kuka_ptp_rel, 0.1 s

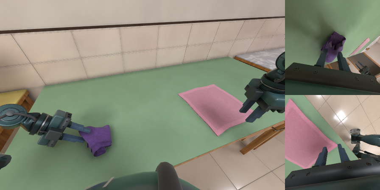R joints 100 63 -92 105 -84 96 -49, 441 -315 954, -1 -1 -100, -100 -1 1, 34. L joints 71 107 -94 133 -57 42 -132, 294 279 876, 26 -66 -70, 63 -44 64, 34. Torso joints 333. Base. Camera 113 15 1270, 75 14 -65, 18 -98 0

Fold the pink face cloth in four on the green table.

L: PTP_REL {A1 -0.50, A2 1.89, A3 3.40, A4 1.39, A5 -2.71, A6 2.35, A7 6.36}
